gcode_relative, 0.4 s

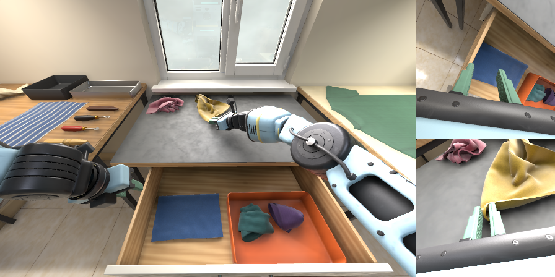R 825 -24 192, 62 64 -44, 72 -70 0, 14. L 428 219 237, 34 -10 -94, 26 -95 19, 41. Base. Head 0 43. Camera 241 0 610, 73 0 -68, 0 -100 0

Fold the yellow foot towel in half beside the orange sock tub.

T1 G91 G1 X1.3 Y-0.1 Z0.2 A0.0 B0.0 C0.2 S8.8
